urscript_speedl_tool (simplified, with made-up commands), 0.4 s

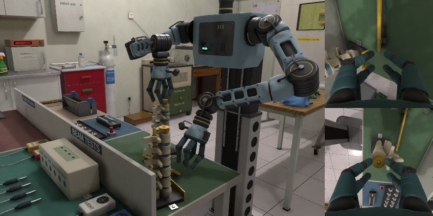R -5 244 1052, 1 100 -1, -67 0 -75, 24, tips 19 -20 132, 19 20 133, -19 27 131, -19 -27 131. L 83 421 831, -37 87 -33, 65 49 58, 19, tips 19 18 131, 19 -17 131, -19 -17 131, -19 17 131. Base. Camera 484, 0 26 96, 100 0 0

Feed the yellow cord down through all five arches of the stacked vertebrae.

right: speedl(in_tool([0.017, -0.036, 0.001, -0.01, 0.01, 2.20]), a=5)
right: rq_move(233)
right: set_thumb([-0.005, -0.017, -0.003])
right: set_index([0.000, 0.000, 0.000])
right: set_middle([0.000, 0.000, 0.000])
right: set_ring([0.000, 0.000, 0.000])
left: speedl(in_tool([0.001, 0.000, -0.001, 0.00, 0.00, 0.00]), a=5)
left: rq_move(211)
left: set_thumb([0.000, 0.000, 0.000])
left: set_index([0.000, 0.000, 0.000])
left: set_middle([0.000, 0.000, 0.000])
left: set_ring([0.000, 0.000, 0.000])
set_base([0.000, 0.000, 0.000])
